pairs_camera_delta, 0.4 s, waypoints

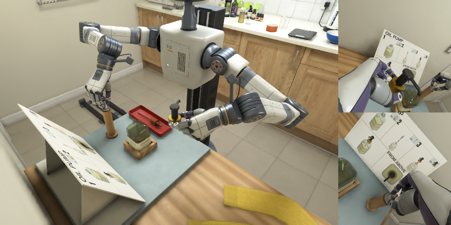R -255 -31 845, 1 79 61, -45 55 -70, 3, tips 15 32 124, 16 58 125, 6 43 74, -10 40 66, -22 39 59. L 22 23 670, -75 -2 66, 58 -50 64, 21, tips 14 -22 124, 15 -70 125, 6 -45 62, -10 -43 56, -22 -42 51. Base. Camera 678, -1 -79 -61

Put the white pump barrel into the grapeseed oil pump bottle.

R: position x=-1 y=-55 z=-43 rotation rx=+0.0 ry=+0.0 rz=+0.0 grip=-3 thumb thumb_x=+2 thumb_y=+13 thumb_z=-3 index index_x=+2 index_y=-10 index_z=-3 middle middle_x=+1 middle_y=+0 middle_z=-5 ring ring_x=+0 ring_y=+0 ring_z=-4 little little_x=+1 little_y=+0 little_z=-4 | L: position x=+0 y=+0 z=+0 grip=-15 thumb thumb_x=+1 thumb_y=-16 thumb_z=-3 index index_x=+2 index_y=+17 index_z=-4 middle middle_x=+0 middle_y=+1 middle_z=+1 ring ring_x=+0 ring_y=+0 ring_z=+0 little little_x=+1 little_y=+1 little_z=+1
